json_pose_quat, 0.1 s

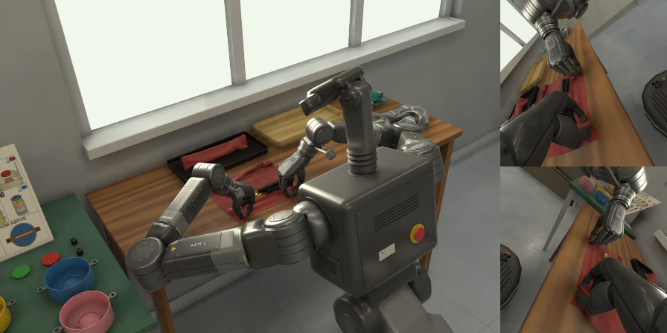R 421 -62 14, 0 1 -100, 19 98 1, 2, tips 15 34 124, 16 60 125, 7 44 69, -10 41 62, -22 40 56. L 430 116 14, 0 -1 -100, -19 98 -1, 2, tips 15 -34 124, 16 -60 125, 7 -43 71, -10 -41 63, -21 -40 57. Base. Camera -550 696 937, 71 -44 -55, -56 -82 -6
{"right": {"position": [0.421, -0.062, 0.014], "rotation": [0.000, 0.098, 0.995, 0.003], "gripper": 0.002, "thumb": [0.015, 0.034, 0.124], "index": [0.016, 0.060, 0.125], "middle": [0.007, 0.044, 0.069], "ring": [-0.010, 0.041, 0.062], "little": [-0.022, 0.040, 0.056]}, "left": {"position": [0.430, 0.116, 0.014], "rotation": [0.000, -0.094, 0.996, -0.004], "gripper": 0.002, "thumb": [0.015, -0.034, 0.124], "index": [0.016, -0.060, 0.125], "middle": [0.007, -0.043, 0.071], "ring": [-0.010, -0.041, 0.063], "little": [-0.021, -0.040, 0.057]}, "base": [0.000, 0.000, 0.000]}

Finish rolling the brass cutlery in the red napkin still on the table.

{"right": {"position": [0.421, -0.060, 0.014], "gripper": 0.004, "thumb": [0.015, 0.033, 0.125], "index": [0.016, 0.061, 0.126], "middle": [0.007, 0.043, 0.073], "ring": [-0.010, 0.040, 0.065], "little": [-0.021, 0.039, 0.059]}, "left": {"position": [0.431, 0.116, 0.013], "rotation": [0.000, -0.094, 0.996, -0.003], "gripper": 0.000, "thumb": [0.015, -0.038, 0.123], "index": [0.016, -0.057, 0.124], "middle": [0.006, -0.043, 0.073], "ring": [-0.010, -0.041, 0.064], "little": [-0.021, -0.040, 0.058]}}
